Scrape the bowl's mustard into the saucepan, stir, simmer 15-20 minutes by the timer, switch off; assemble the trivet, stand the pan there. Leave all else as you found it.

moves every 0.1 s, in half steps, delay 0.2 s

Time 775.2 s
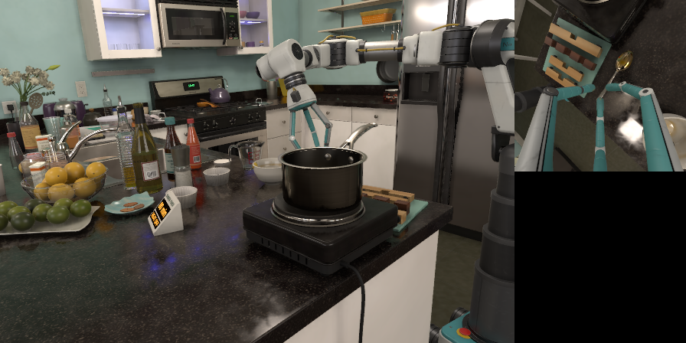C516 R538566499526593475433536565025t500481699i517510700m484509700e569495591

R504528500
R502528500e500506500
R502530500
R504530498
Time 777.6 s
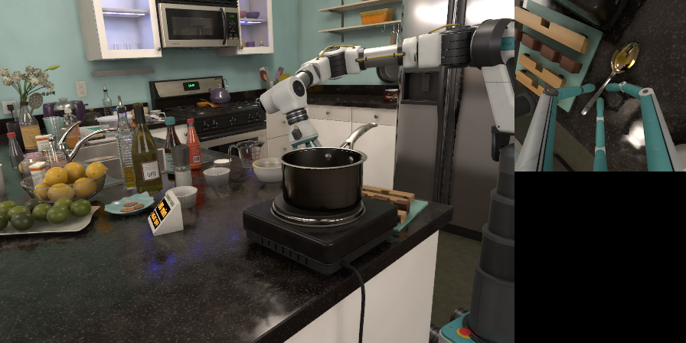C516 R539589497525593475435536567025t500481699i516510700m484509700e568503589

R504504496
hold
Rt500505500i496498500m504498500
hold
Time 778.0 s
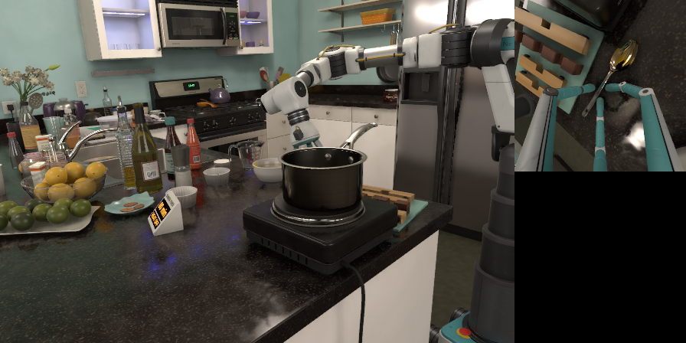C516 R539589496525593474435536567024t500481699i516509699m484509699e568503589

Rt500505500m504499500
Rt500505500i497498500m504499500
Rt500505500i497499500
Rt500499500i497499501m504499501
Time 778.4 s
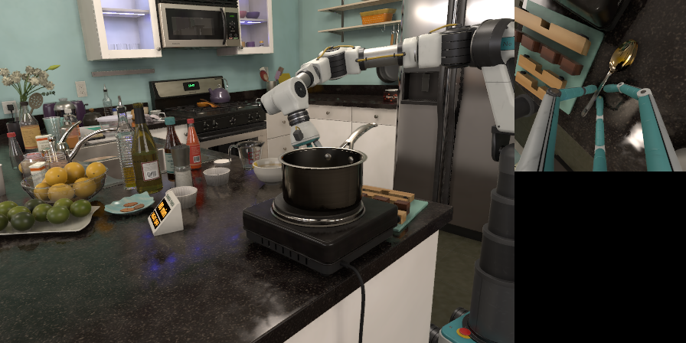C516 R539590496525593474435536567015t500487699i512507699m487506699e568503589

Rt500499500i497499501
Ri497498500m504498500
Ri496497500m505498500
Ri496497500m505498500
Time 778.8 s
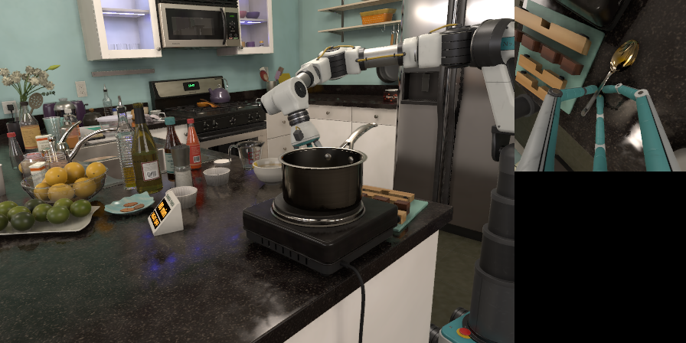C516 R540590496525593474435536567010t500486700i509505700m490505700e568503589

Ri496498500
Ri499500500m505498500
Rt500507497i493496497m507496497
Rt500517494i482490491m518490491
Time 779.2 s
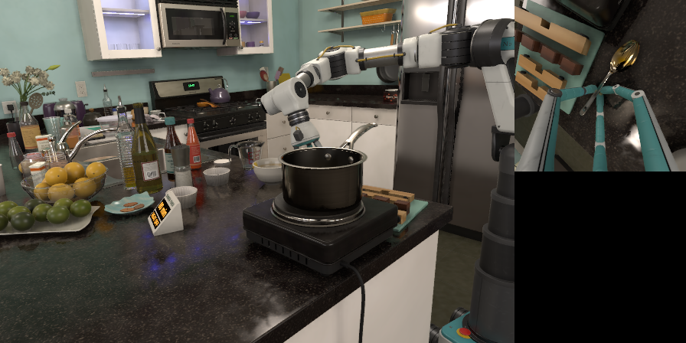C516 R540590496525593474435536567006t500486700i505503700m493503700e568503589

Rt500525490i472484484m528484484
Rt500522491i471484483m529484484
hold
Ri471484484
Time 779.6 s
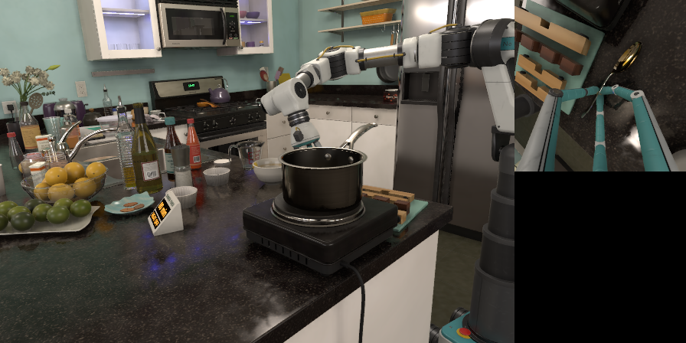C516 R540590496525593474435536567000t500492698i503501699m496502698e568503589

R504496500
R504494500
R504492498
R502488498
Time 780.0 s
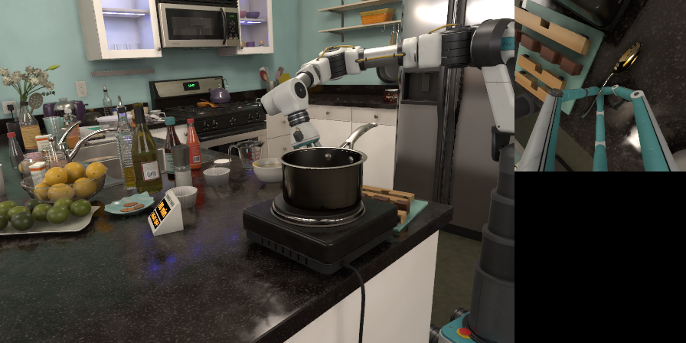C516 R540590496525593474435536567000t500492698i503501699m496502699e568503589

R502486498
R502484498
R502484498
R504486498
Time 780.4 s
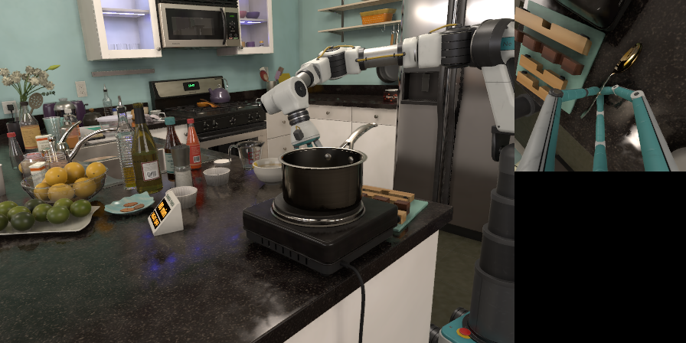C516 R540589496525593475435536567000t500492697i503502699m496502699e568502589

hold
hold
R502496500
hold
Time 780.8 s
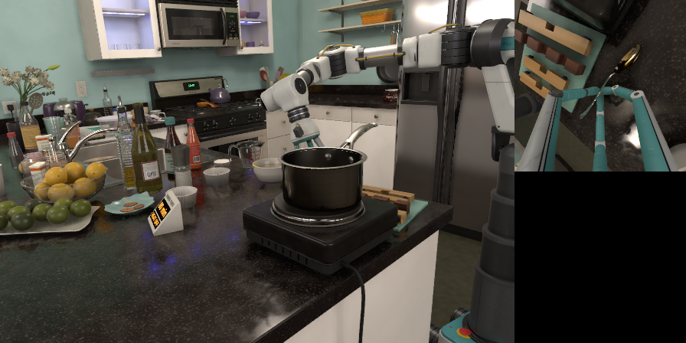C516 R540587496525593474435536567000t500492697i503502699m496502699e568502589

hold
hold
R504488498i472484485m527485485
R504478498t500518493i474485486m525486486
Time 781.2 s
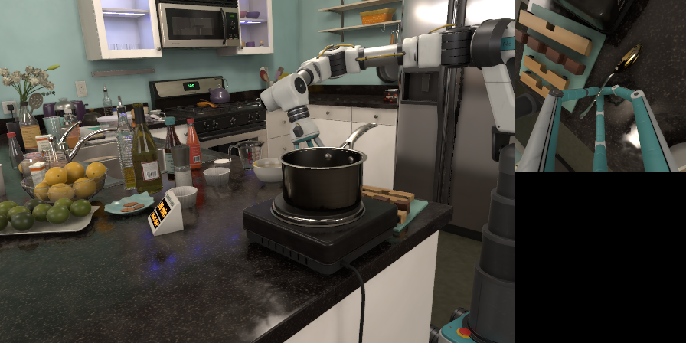C516 R540587496525593474435536567000t500492697i503502699m496502699e568502589

R504456498t500517493i475486487m524486487e503480508
R504434500t500516494i476486488m523487488
R502404500i477487488m522487488
R500386502498502500500t500515494m522488489
